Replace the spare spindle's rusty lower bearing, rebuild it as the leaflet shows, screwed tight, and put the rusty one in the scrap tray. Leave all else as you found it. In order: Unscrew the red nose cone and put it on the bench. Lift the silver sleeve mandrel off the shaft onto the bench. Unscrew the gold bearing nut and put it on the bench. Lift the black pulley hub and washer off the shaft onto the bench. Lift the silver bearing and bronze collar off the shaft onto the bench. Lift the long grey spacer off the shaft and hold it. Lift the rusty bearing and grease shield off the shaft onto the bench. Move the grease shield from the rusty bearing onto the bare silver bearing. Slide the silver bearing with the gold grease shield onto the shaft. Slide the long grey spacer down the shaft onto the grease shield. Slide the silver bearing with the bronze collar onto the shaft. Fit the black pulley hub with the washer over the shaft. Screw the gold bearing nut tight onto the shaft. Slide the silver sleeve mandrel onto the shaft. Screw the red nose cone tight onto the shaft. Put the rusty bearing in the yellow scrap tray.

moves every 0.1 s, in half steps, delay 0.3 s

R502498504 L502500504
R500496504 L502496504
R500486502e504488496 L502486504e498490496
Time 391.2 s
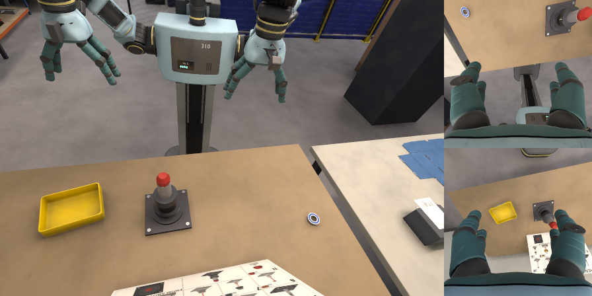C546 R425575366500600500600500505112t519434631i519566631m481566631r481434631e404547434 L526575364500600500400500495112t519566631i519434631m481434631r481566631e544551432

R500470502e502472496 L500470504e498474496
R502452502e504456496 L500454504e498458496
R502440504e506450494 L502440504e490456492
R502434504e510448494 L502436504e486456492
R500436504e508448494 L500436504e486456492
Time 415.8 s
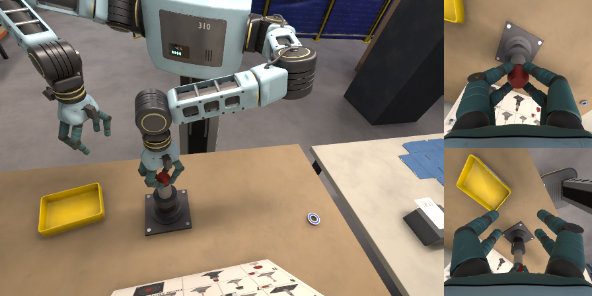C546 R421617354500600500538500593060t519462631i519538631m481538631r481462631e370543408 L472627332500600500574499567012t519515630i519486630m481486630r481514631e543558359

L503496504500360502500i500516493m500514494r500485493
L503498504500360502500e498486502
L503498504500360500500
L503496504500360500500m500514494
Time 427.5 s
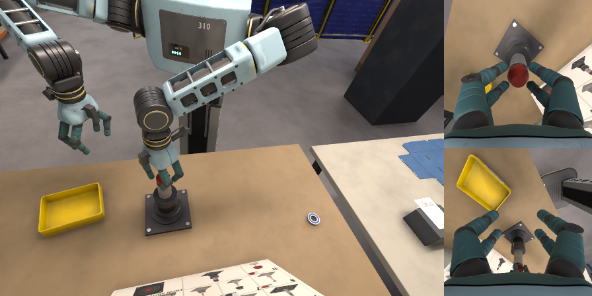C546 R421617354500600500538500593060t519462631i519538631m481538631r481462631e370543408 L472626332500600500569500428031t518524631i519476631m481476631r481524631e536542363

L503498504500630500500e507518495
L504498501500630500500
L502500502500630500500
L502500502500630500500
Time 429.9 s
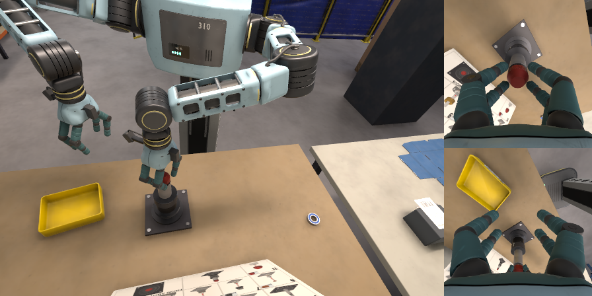C546 R421617354500600500538500593060t519462631i519538631m481538631r481462631e370543408 L472626333500600500538500593030t518523631i519477631m481477631r481523631e543557359

Lt500489500m500512500
Lt500497499i500505499m500505499r500494498
Lt500495497i500510495m500510495r500490495
Lt500491495i500516492m500517492r500483492
L502498502500494502500t500490496
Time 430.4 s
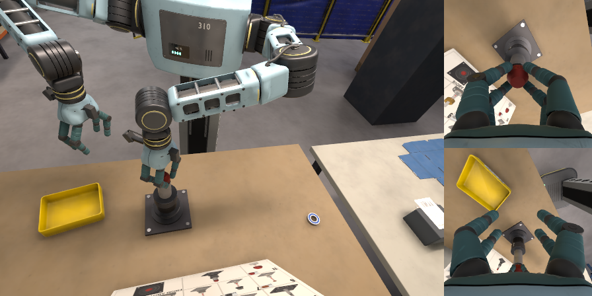C546 R421617354500600500538500593060t519462631i519538631m481538631r481462631e370543408 L472626333500600500538500593014t518515631i519484631m481484632r481515632e543557359

L502498502500456502500e496492501
L502498502500414502500t500492497
L502498502500382500500
L502498502502370500500
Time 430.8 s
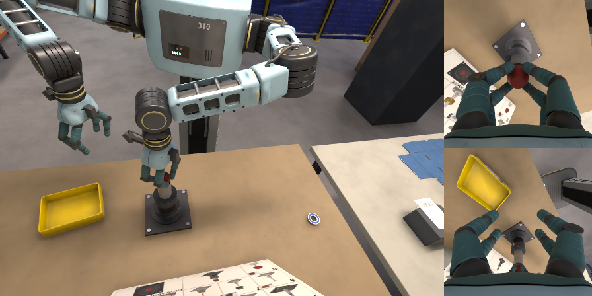C546 R421617354500600500538500593060t519462631i519538631m481538631r481462631e370543408 L472626332500600500537500593011t519514630i519486630m481485630r481514631e543557359

L502498502500368500500
L502498502500368500500
L503498504500368500500
L503498504500366500500e494484503
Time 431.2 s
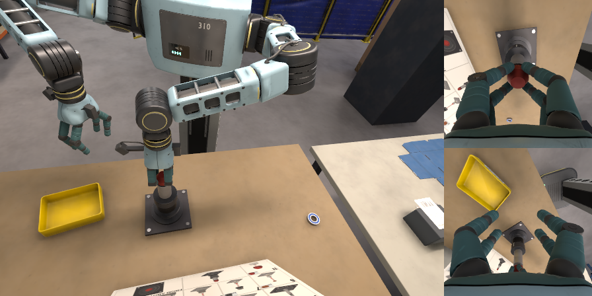C546 R421617354500600500538500593060t519462631i519538631m481538631r481462631e370543408 L472626332500600500479500598010t519513630i519487630m481486630r481514630e542555360

L503498504500366500500
L503498504500368500500
L502498502500368500500
L502498502500368500500
